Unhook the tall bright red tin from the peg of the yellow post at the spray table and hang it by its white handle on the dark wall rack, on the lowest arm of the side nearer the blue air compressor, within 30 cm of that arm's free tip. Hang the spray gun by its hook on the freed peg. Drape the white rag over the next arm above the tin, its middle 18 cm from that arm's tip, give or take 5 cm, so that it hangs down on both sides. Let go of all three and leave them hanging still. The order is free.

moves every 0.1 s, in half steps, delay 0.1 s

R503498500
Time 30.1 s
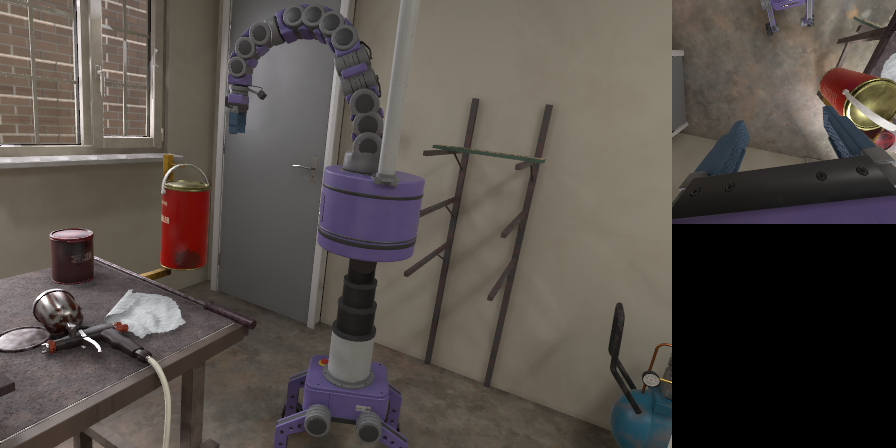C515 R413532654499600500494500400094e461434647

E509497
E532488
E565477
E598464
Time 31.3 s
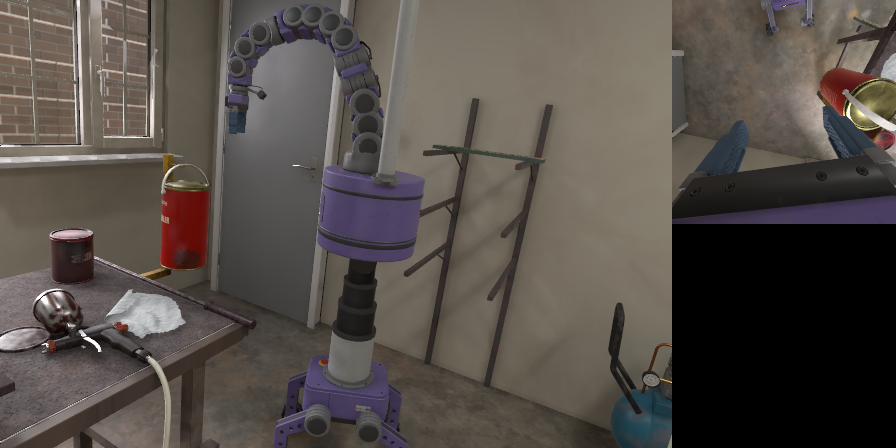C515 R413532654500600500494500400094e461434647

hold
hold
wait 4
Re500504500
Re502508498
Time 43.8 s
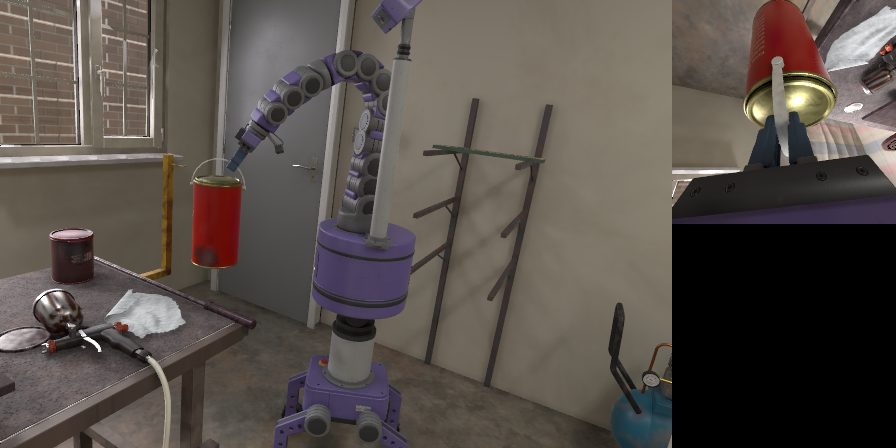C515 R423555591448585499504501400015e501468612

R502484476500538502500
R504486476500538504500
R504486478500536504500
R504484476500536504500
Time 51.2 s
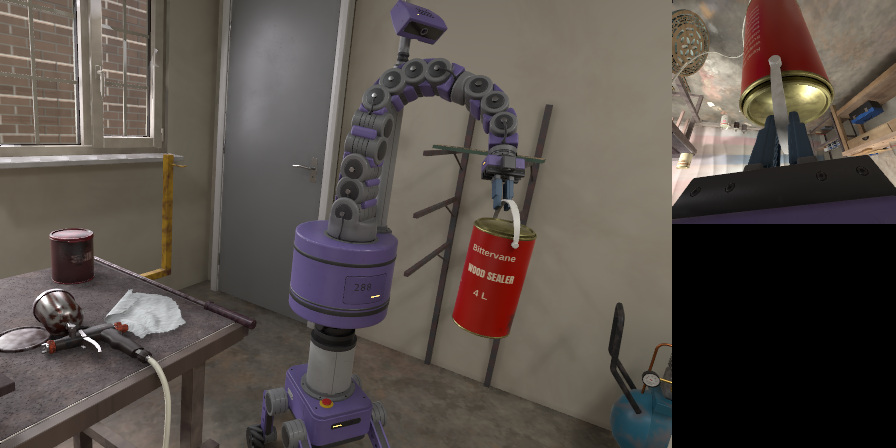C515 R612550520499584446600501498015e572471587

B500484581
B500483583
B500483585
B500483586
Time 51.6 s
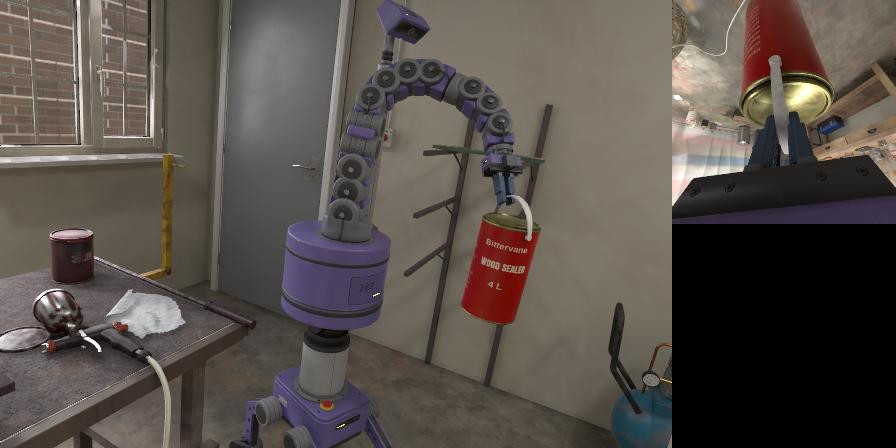C515 R622550542512584447597501523015e567471597

B500483586
B500482586
B500482586
B500483585
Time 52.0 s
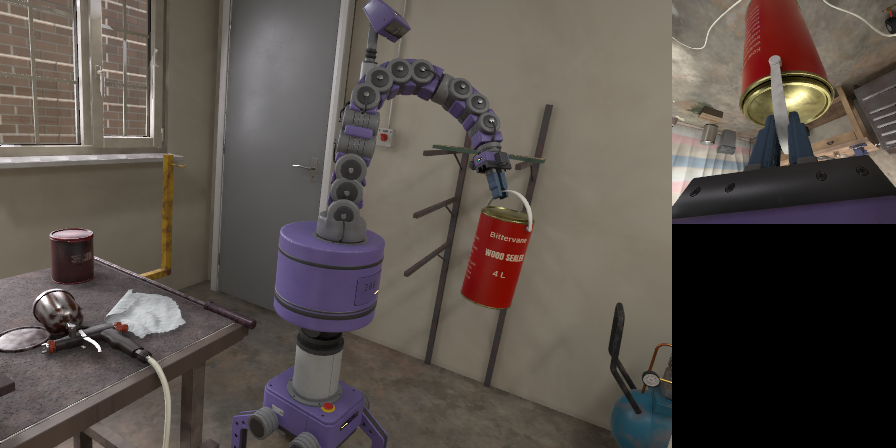C515 R626550566525584452588501547015e559471605

B500484583
B500484581
B500484579
B500484576
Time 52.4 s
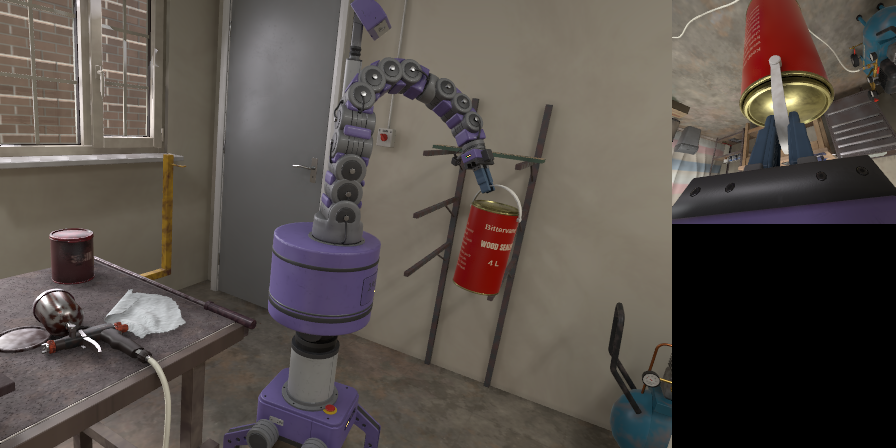C515 R625550590536584459574501567015e550471612

B500485572
B500486568
B500487564
B500488560
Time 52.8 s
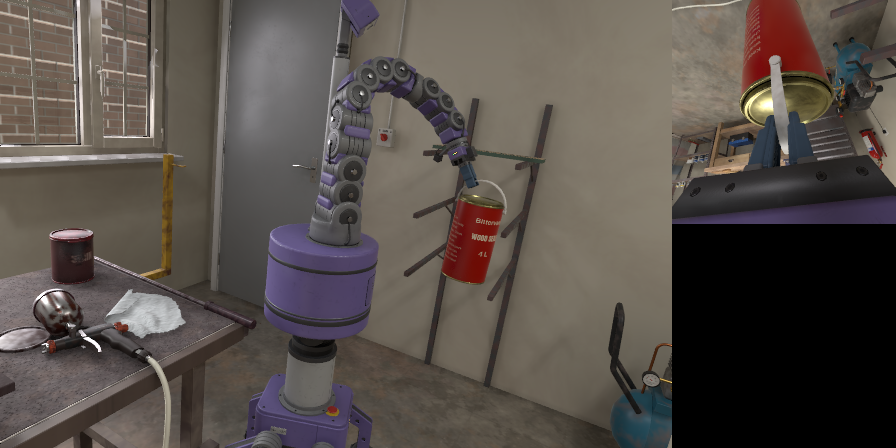C515 R619550610544584468558500581015e541471615

B500489555
B500490550
B500491544
B500492539
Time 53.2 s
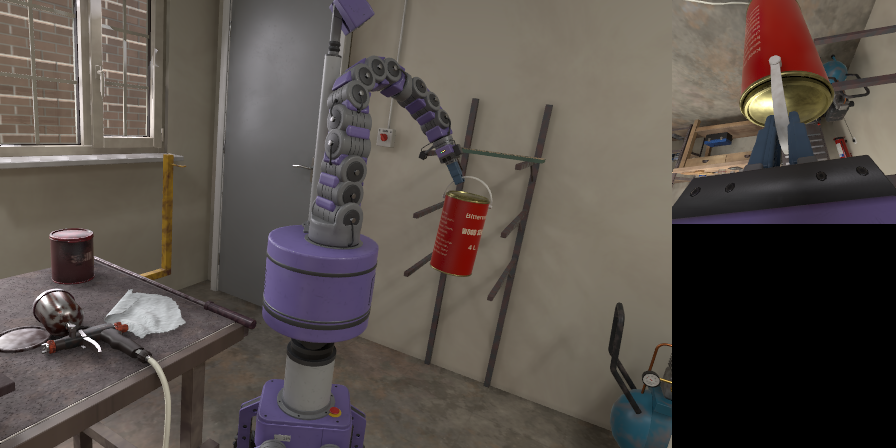C515 R611550623548584475545500589015e534471617

B500494532
B500495526
B500496520
B500497513
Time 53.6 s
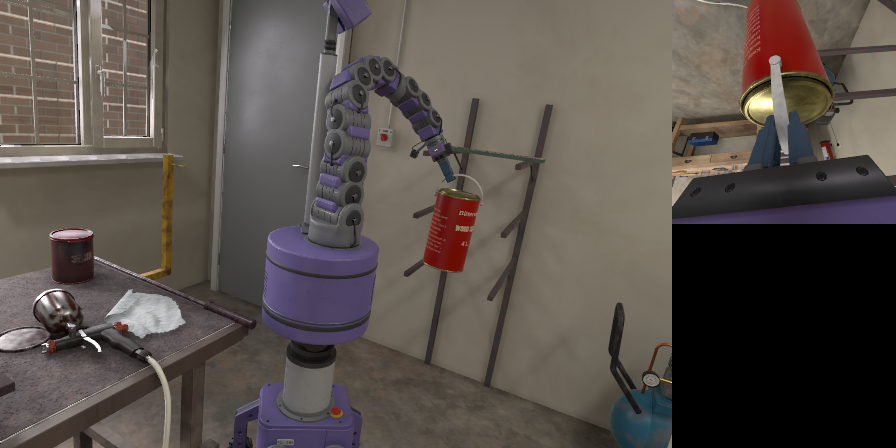C515 R607550631550584480536501593015e529471617

B500499507
hold
hold
hold
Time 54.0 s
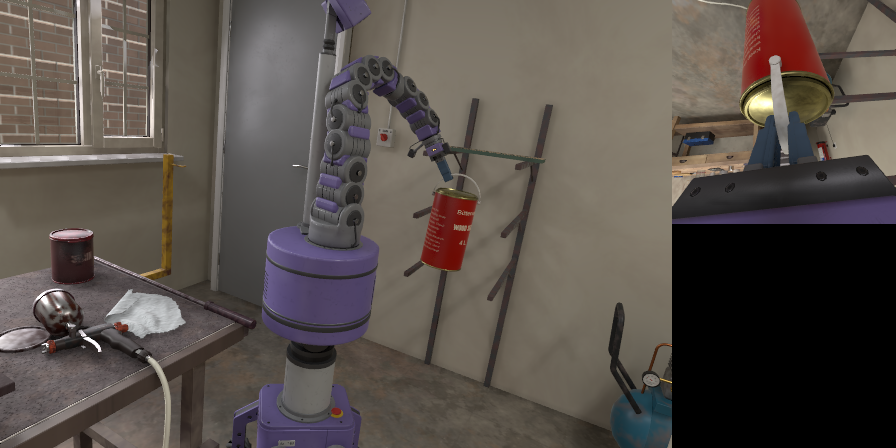C515 R605550632551584481534501594015e528471617

hold
R504514493
R512534489501502498500
R521558486501504498500
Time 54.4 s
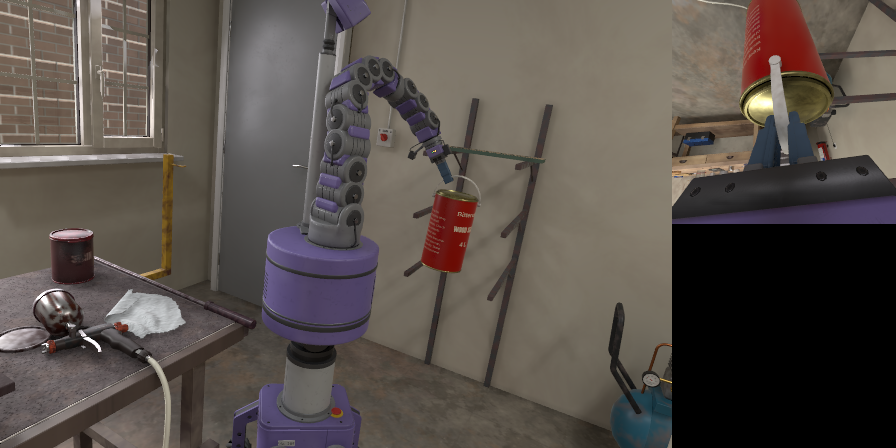C515 R606553632551584481535501594015e528471617

R525576481
R531594476500504500500
R533602475498506499500
R535602475498506499500
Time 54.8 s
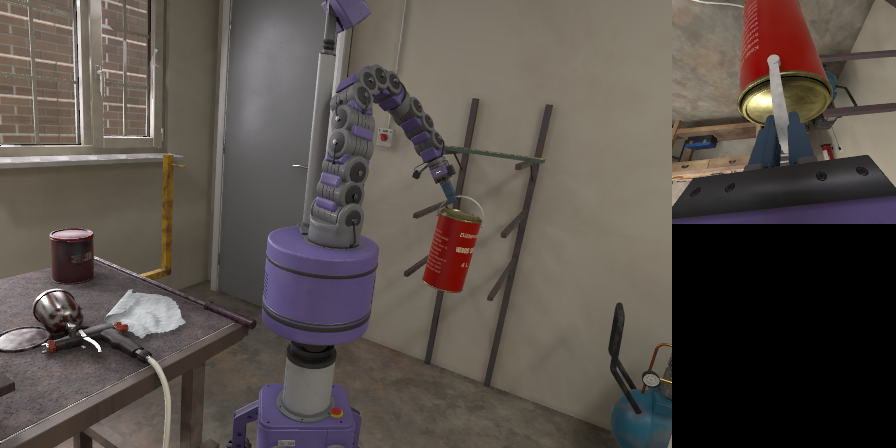C515 R613571628551584479538500593015e536480623

R533602475501504498500
R532602472501504498500
R533602475500506500500
R534604477500506500500
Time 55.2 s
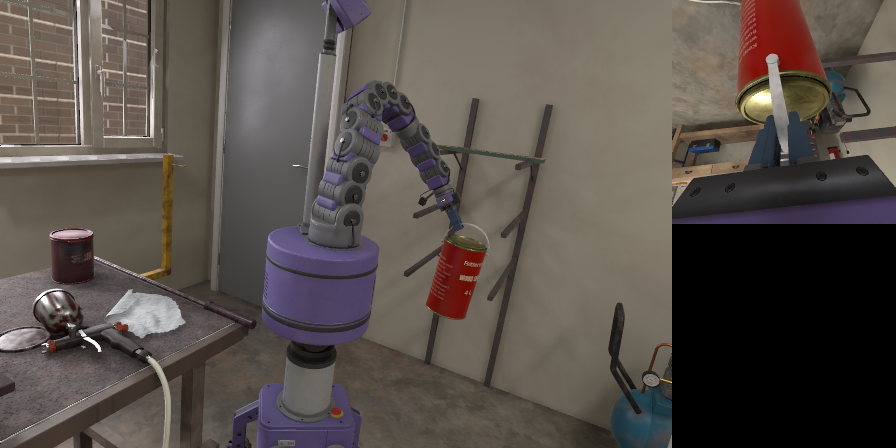C515 R621594623551583477541500591015e548495631

R534604477500504500500
R532602477501504498500
R532602477503504499500
R535602475500506500500
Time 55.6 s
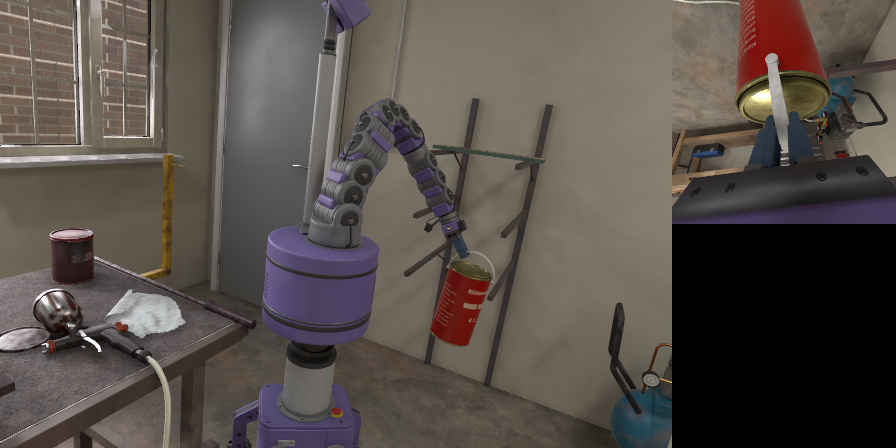C515 R629617619550583475544500590015e560514638

R535602475500506500500
R534602477501504498500
R533598481501504498500
R532590491e548588475
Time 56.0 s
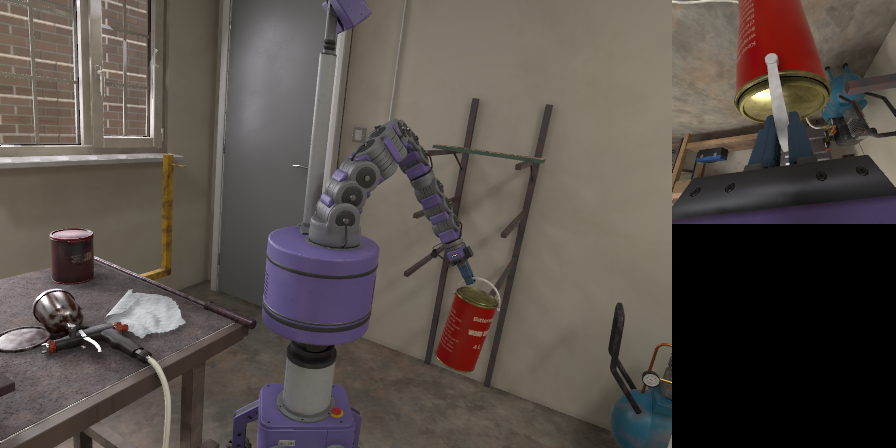C515 R638640614550582473548500588015e571536639

R533572508503502499500e547568469
R525542520e537544476
R518514524501500498500e524520489
R507500517
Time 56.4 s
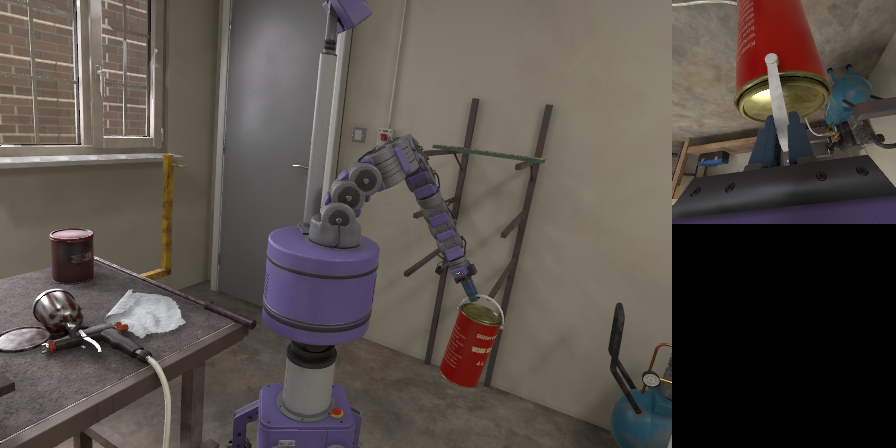C515 R644653617550582472550500587015e579551634

R503498505
hold
R498494499
R499494502
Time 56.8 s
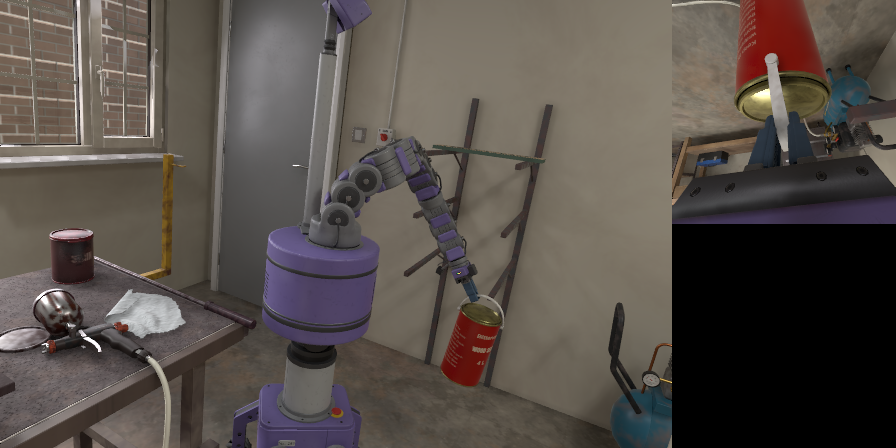C515 R645654618550582471550500587015e581552633

R508494515
R518494531e527502500
R525494541e539500508
R530496545e545502510
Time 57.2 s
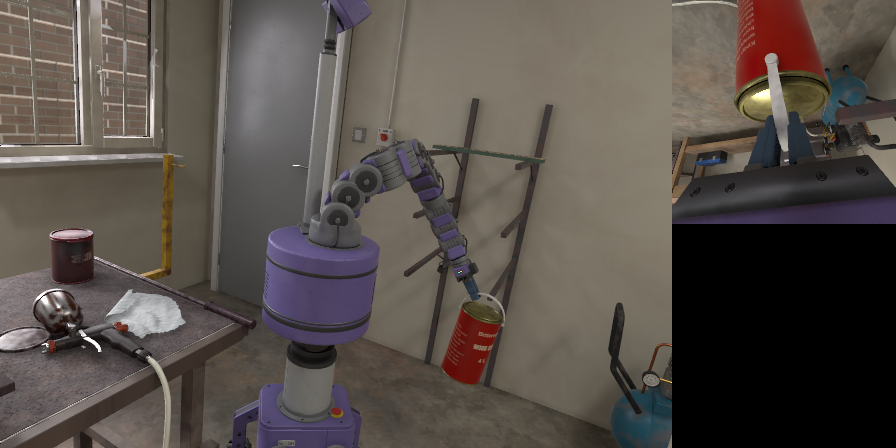C515 R648653623550582471550501587015e583552633

R530498551e543508511
R531494549e536514505
R530496551e531520501
R532494552e533524502
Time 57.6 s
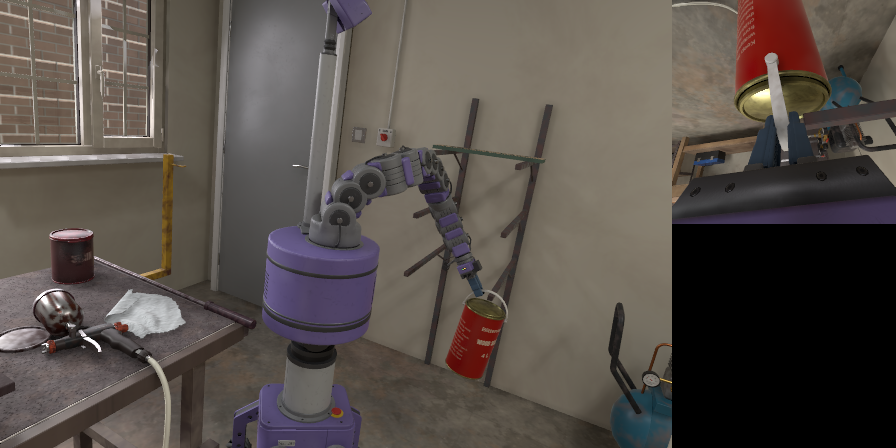C515 R655654634549582471550501587015e592553635

R532494552e529528501
R530498551503498499500e530534503
R532494552e529534509
R530496551
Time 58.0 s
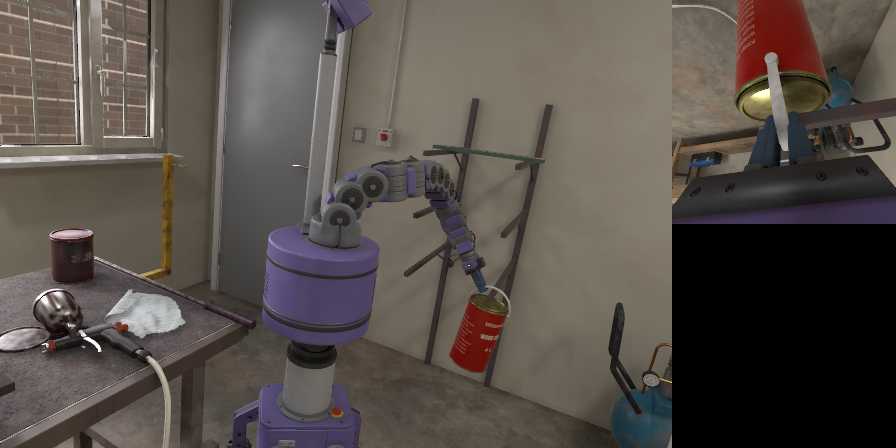C515 R662654645550582471550500587015e598559636

R527496548
R524498539
R517502526
R507512513
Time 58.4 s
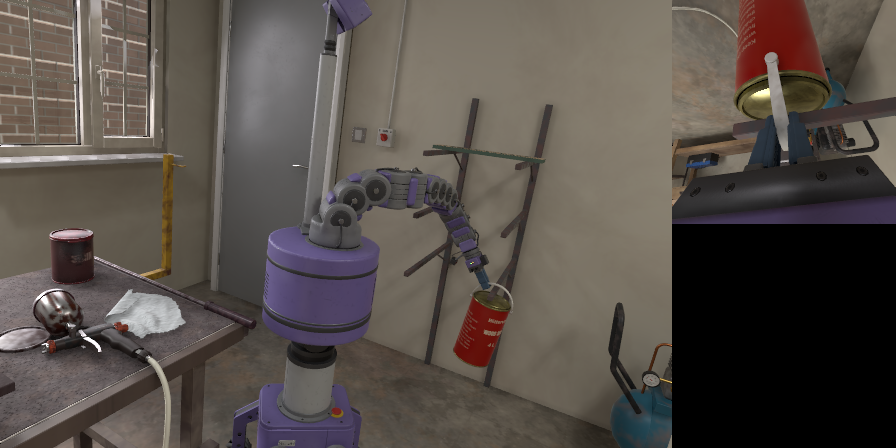C515 R668654655550582472549500587015e602567638

R503512503
R498512499
hold
hold
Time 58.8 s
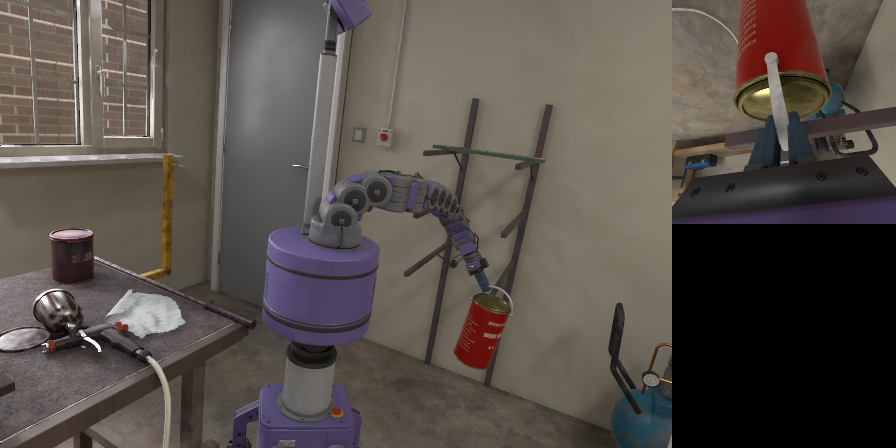C515 R669658656550582472549499587015e603572639

hold
hold
R498496499
hold
hold
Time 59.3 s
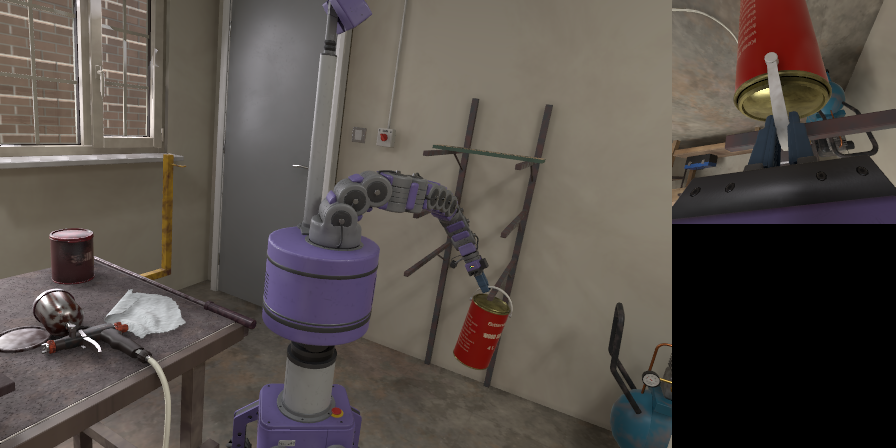C515 R669658657550582472549500587015e603572639

hold
R498496499500500500532
hold
hold
hold
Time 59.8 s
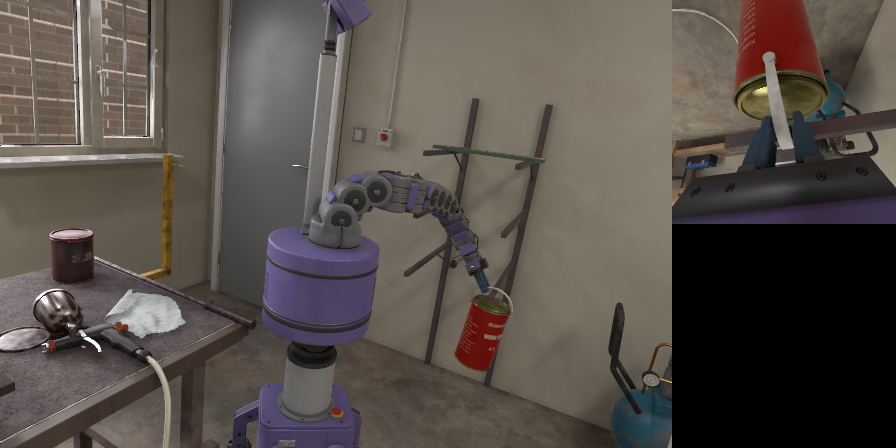C515 R669658657550582472549500587028e603572639

hold
hold
R496494499500500500468
R486480504
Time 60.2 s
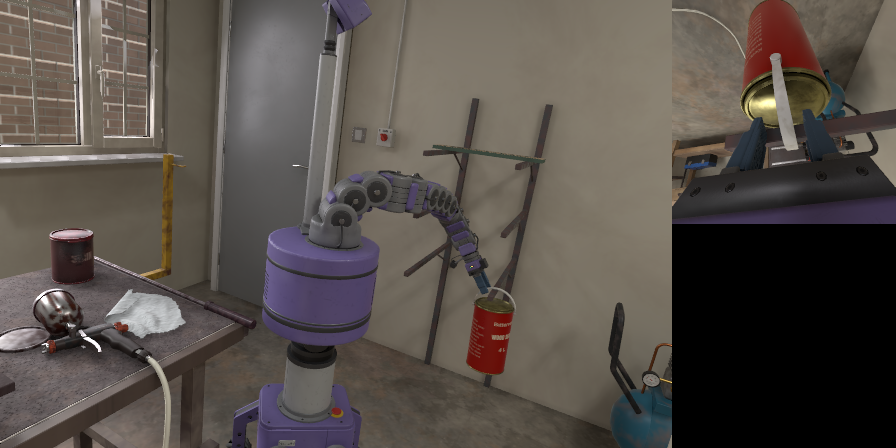C515 R669658657550582472549500587047e603573639

R476462509
R467446511500502500500
R461436505
R453442483
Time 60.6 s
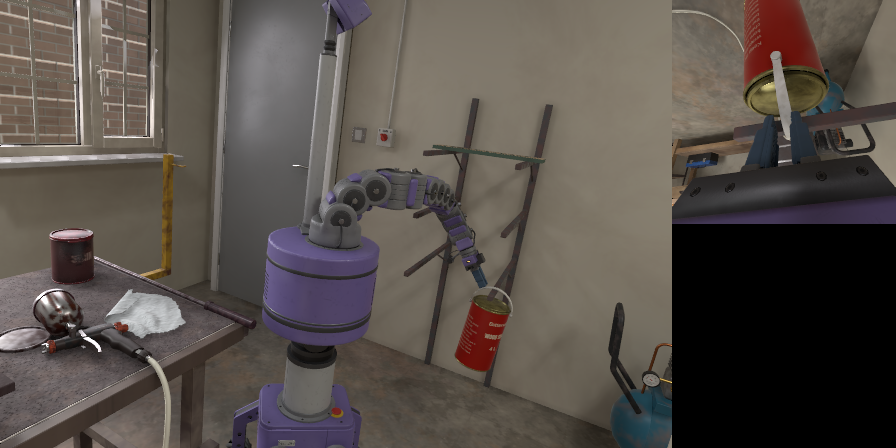C515 R664652658550582472550500587015e600566640

R450450457500500500500
R451458441
R453464435
R454468433499502502500
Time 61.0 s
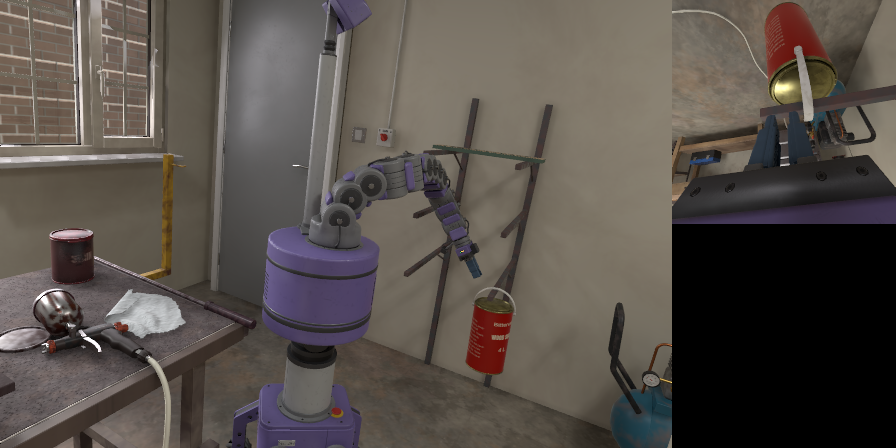C515 R655642651550582472549500587015e590550640

R452466424501506503500
R451462416503508505503
R457458409503514505500
R461460408505518506508
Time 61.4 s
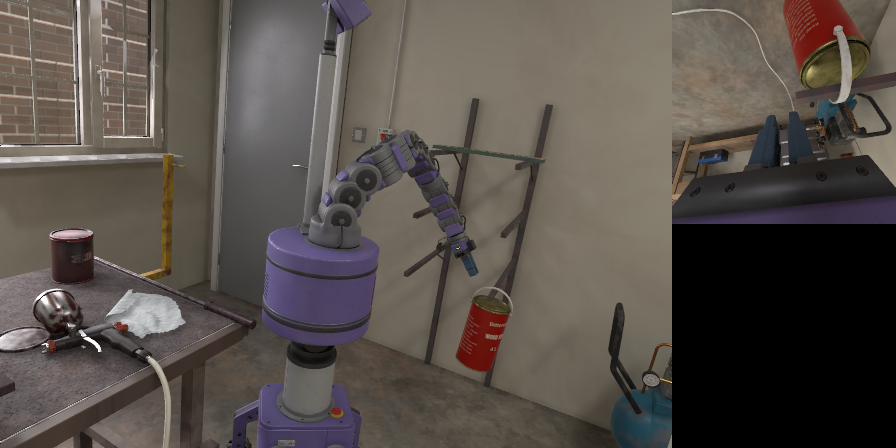C515 R645635635549583471552499586016e577538641

R466464406508522509500
R472464408512526510505
R475470406511530512500
R478470407511534512505
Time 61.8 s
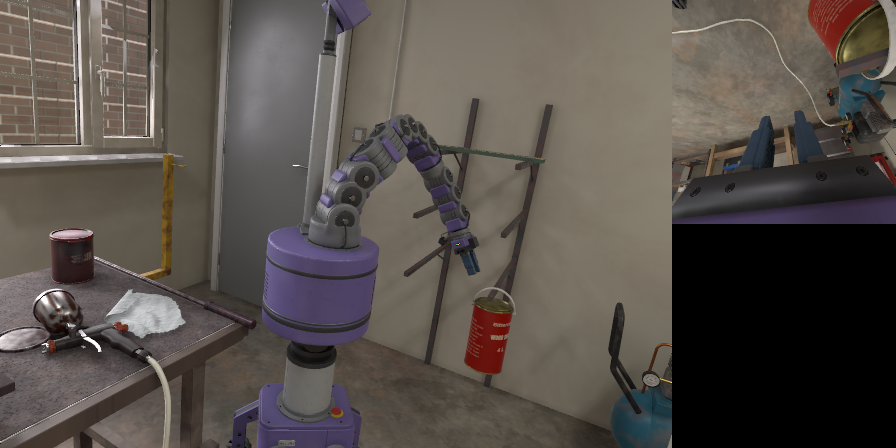C515 R638628616540587470564497576029e578525635

R482468409513534512500
R484468409513534512504
R484470411511534512500
R484470416511532512500
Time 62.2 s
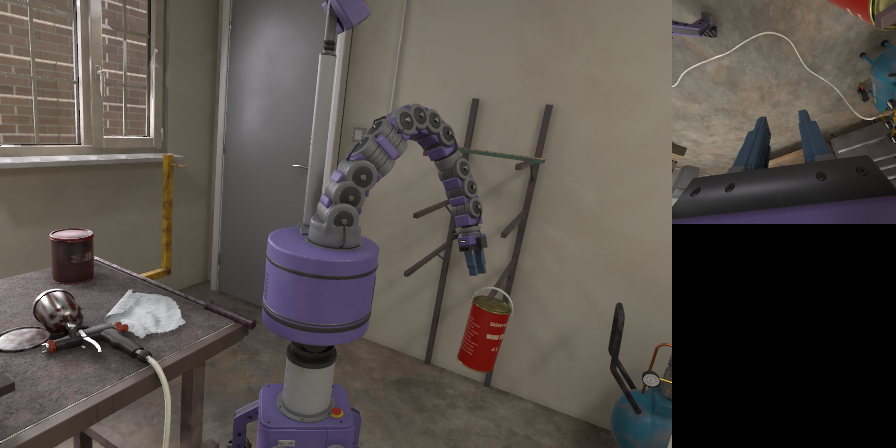C515 R634622597524592471581497558038e586514618

R487474433510524509500
R490482451506518506500
R494490473503510503500
R497494489499504502503
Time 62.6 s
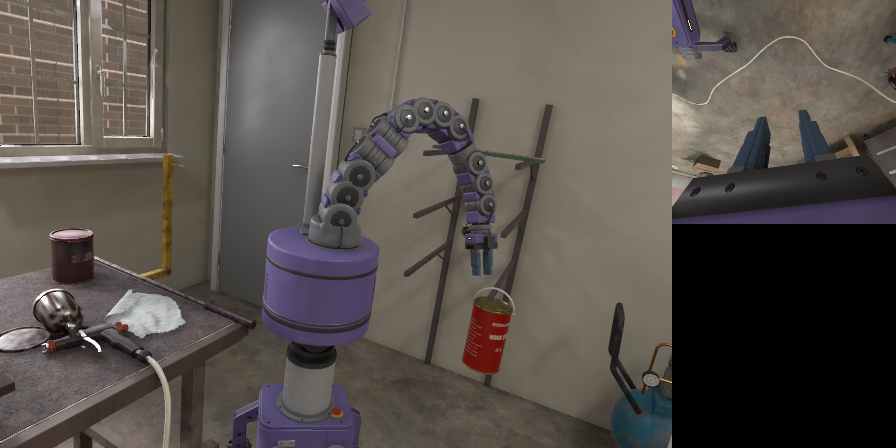C515 R632617582513596474591499542038e591507602

R499498497
R500498500500500500500
hold
hold
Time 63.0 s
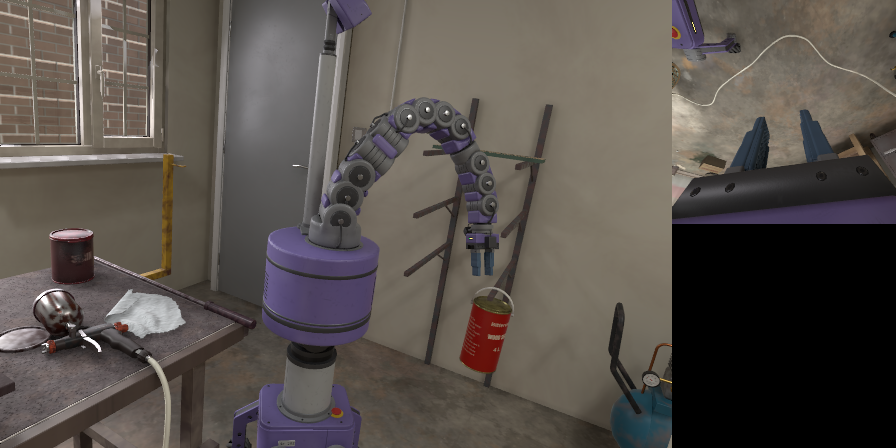C515 R632617581511596474591500540041e592507601

hold
hold
hold
B499501496
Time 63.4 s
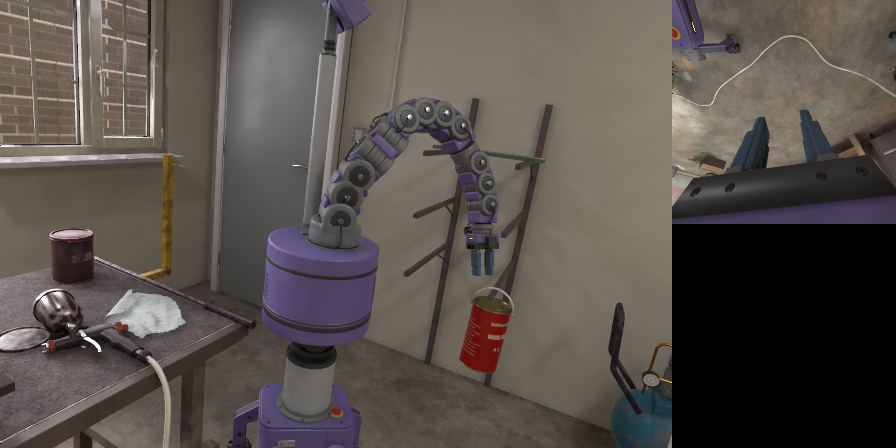C515 R632617581511596474591500540041e592507601

B498502488
B497504477
B495506467
B493508457
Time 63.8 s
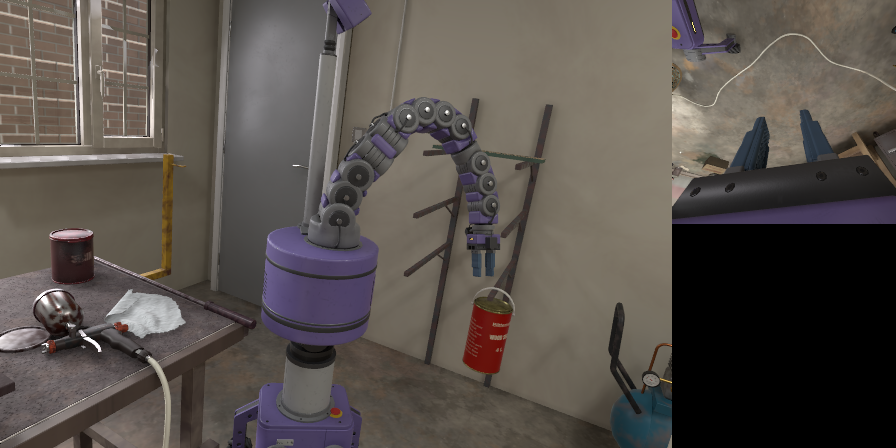C515 R631617577510596474593500537041e592507598

B492510448
B491511440
B491512433
B490513428
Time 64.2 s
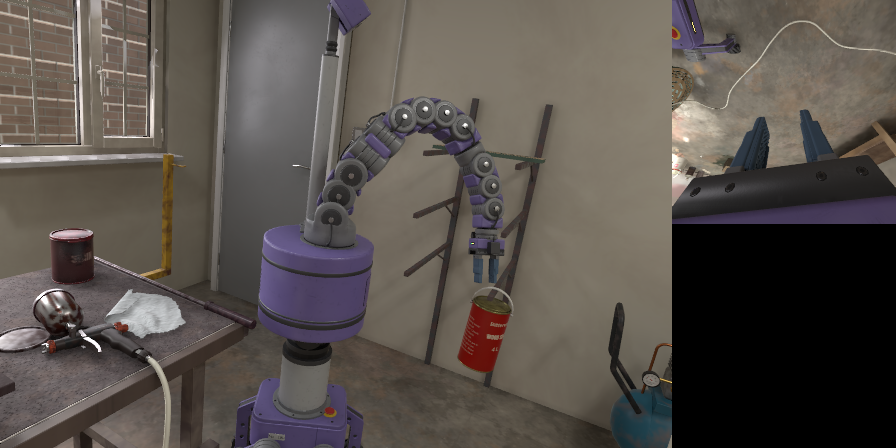C515 R627617561506596473597500523041e591507588

B489514423
B488515420
B488515419
B489515419
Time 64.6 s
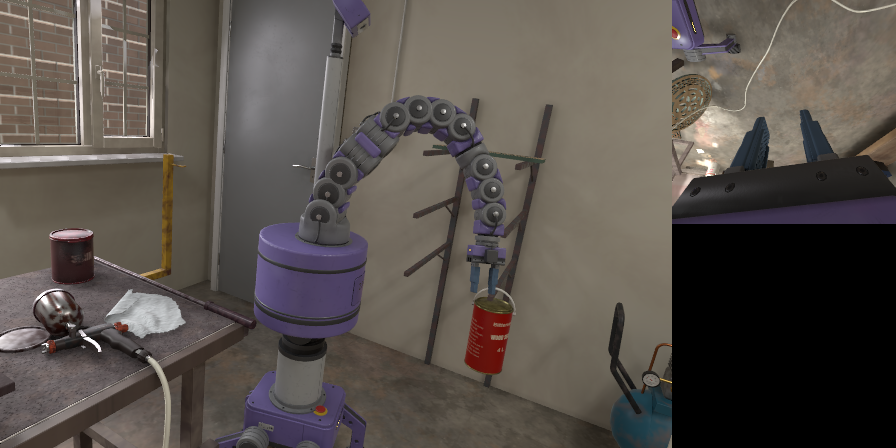C515 R617617538500596472600500501041e588507573

B489515420
B489515423
B489513427
B490512432
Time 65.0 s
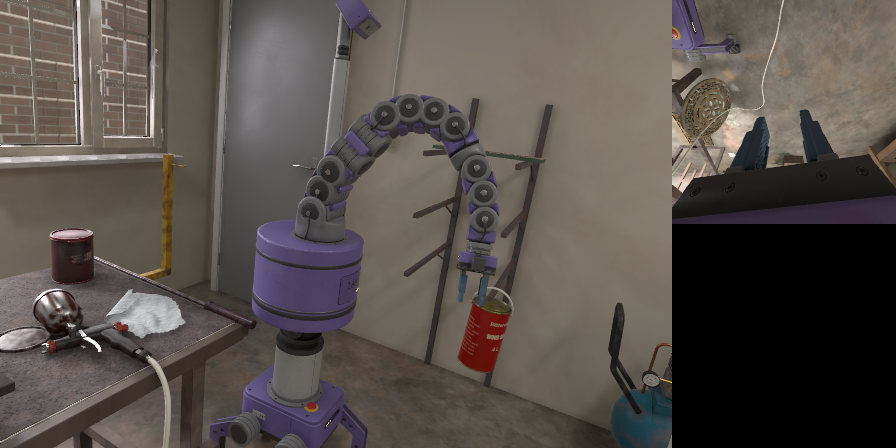C515 R601617518493596473597500477041e581507558

B491511439
B493510447
B494508456
B495506465
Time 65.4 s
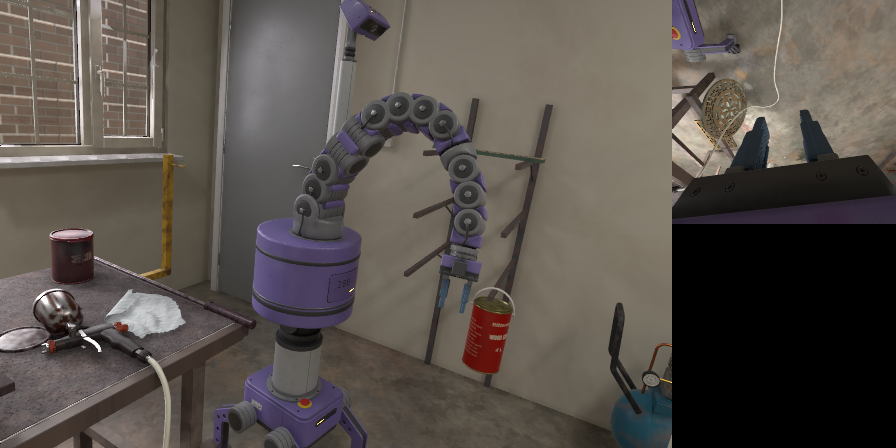C515 R585617505488596474591500459041e573507548

B496504475
B498503486
R497498499 B499501494
B498500493
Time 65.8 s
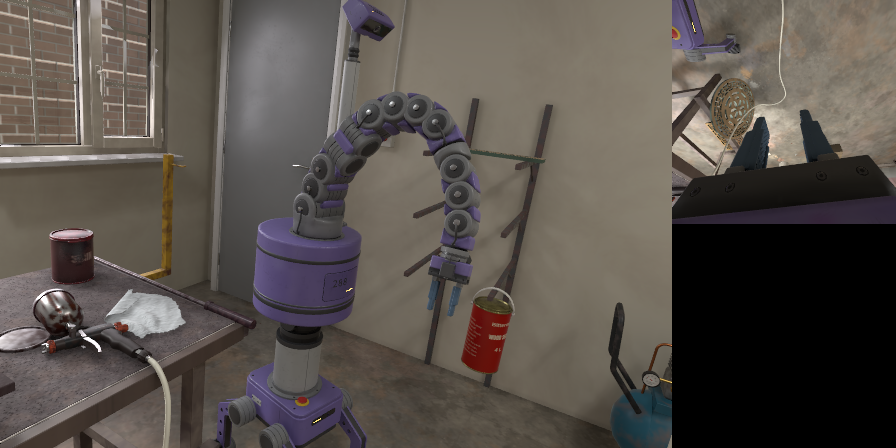C515 R578617500486596475588500452041e569507544

B496498484
B495497472
B493496462
B491496453
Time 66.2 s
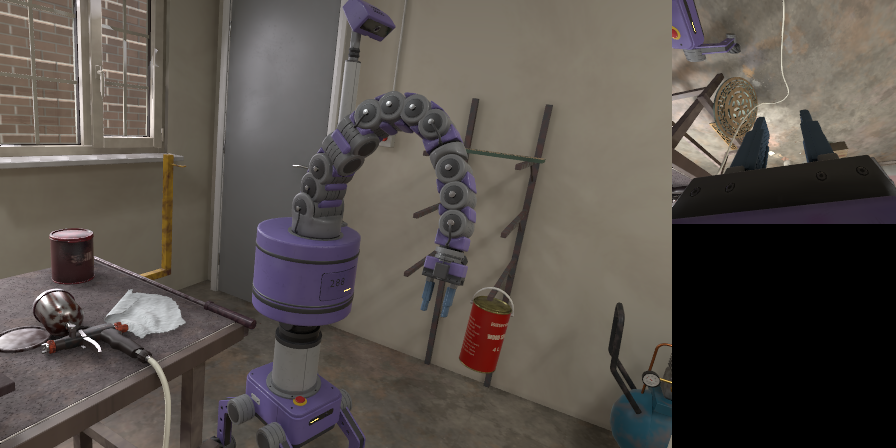C515 R572617497485596476585500448041e565507541

B489496445
B488495438
B486494432
B485494426
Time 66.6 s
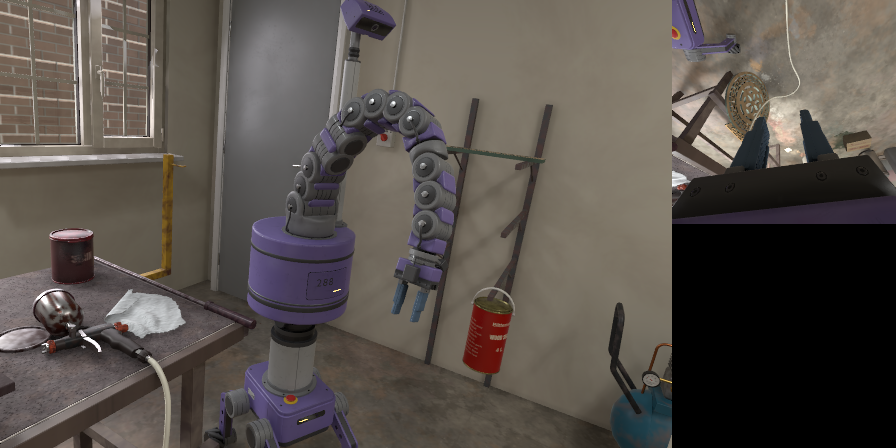C515 R550617486482596479576500435041e551507531

B484494422
B484494420
B484494419
B484494419
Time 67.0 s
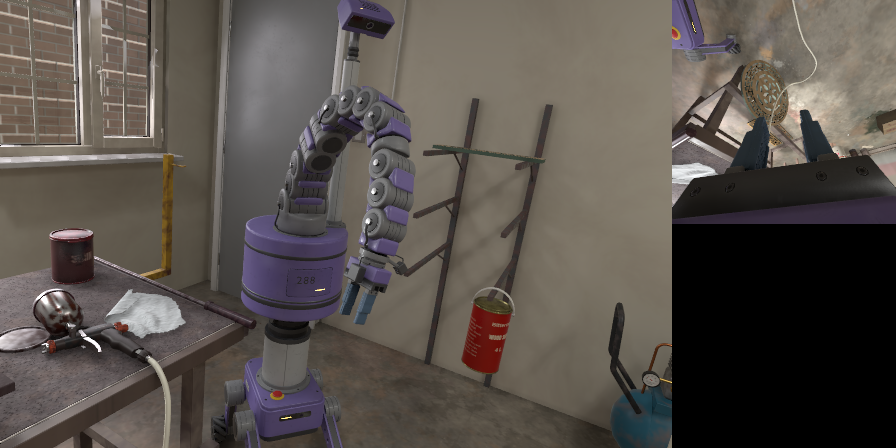C515 R517617478477596483559500420041e528507522

B484493420
B485493423
B486494427
B487495432
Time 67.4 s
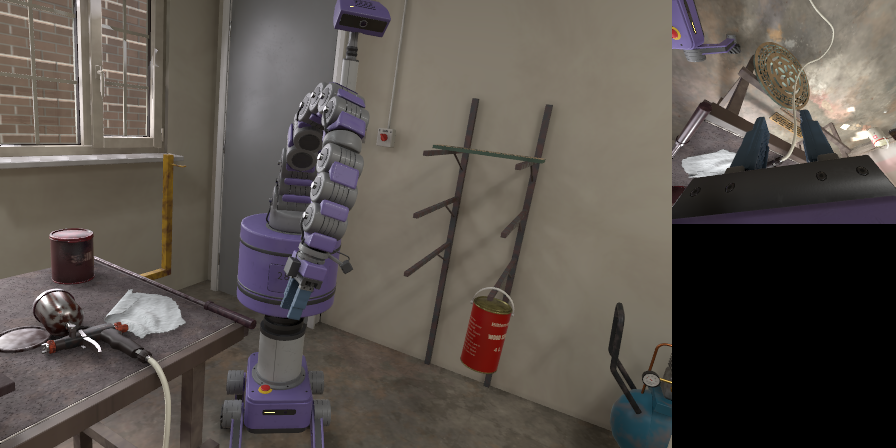C515 R482617478474596489539500408041e502507518

B488495439
B489496448
B491496456
B493497465
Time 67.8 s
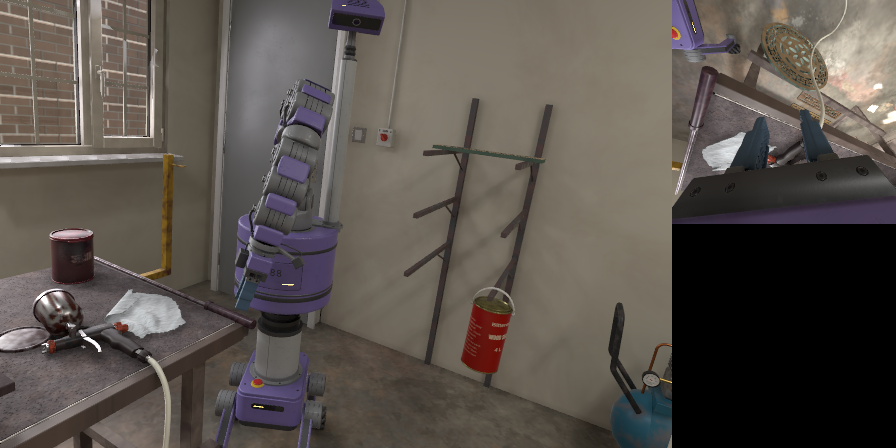C515 R455617484473596494521500402041e483507519

B495498475
B497499485
hold
hold
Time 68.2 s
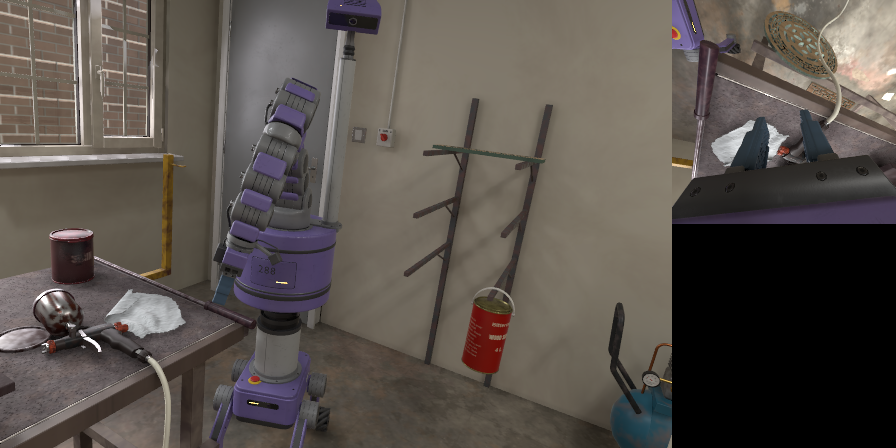C515 R444617488472596496513500401041e474507521

hold
hold
hold
R480496500500506498500
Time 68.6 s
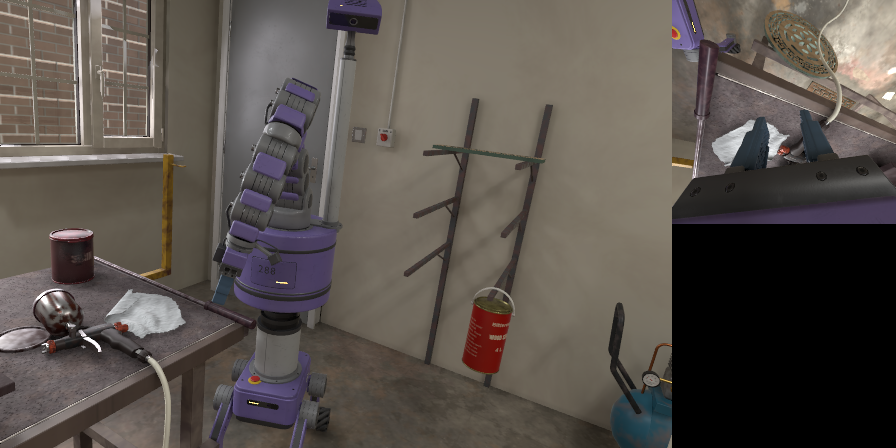C515 R444617488472596496513500401041e474507521

R460496497498514496500
R438494495496522492500
R422492495496528490500
R410492497496532490500
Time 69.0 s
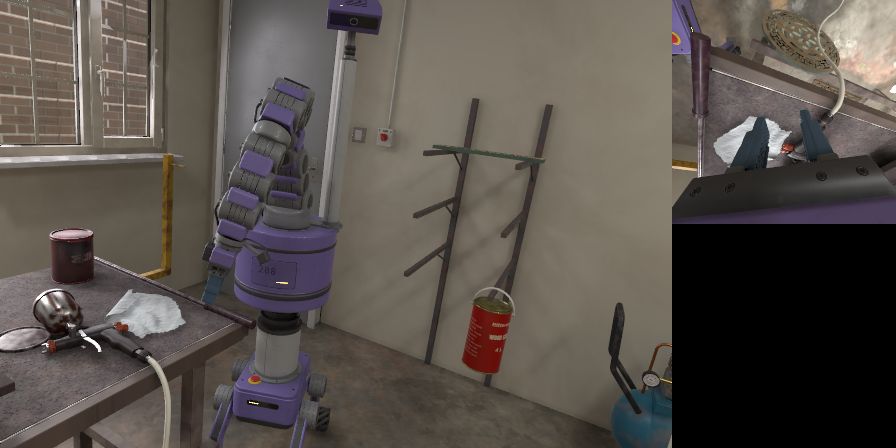C515 R436616487475597498504499400041e466506519

R406494496496534490500
R406492492496534490500
R408494490496532492500
R408496494496532492500
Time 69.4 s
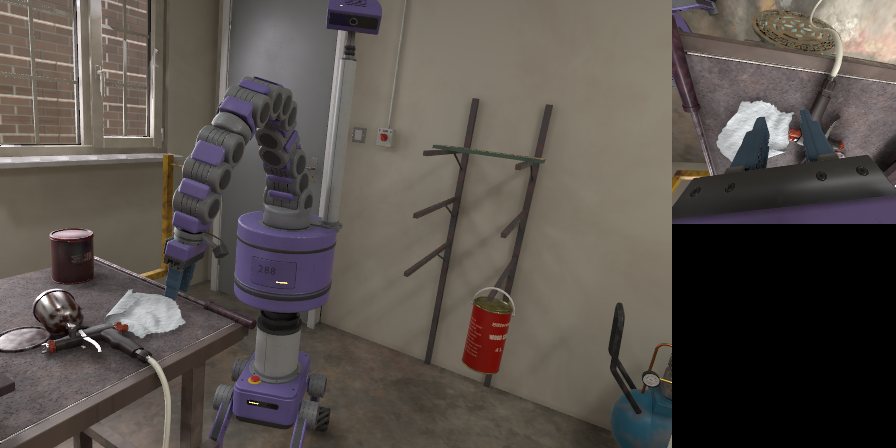C515 R417615485482598501479497402041e445507518

R408492490496534490500
R408492492496534490500
R408492490494534492500
R410492493496534490500
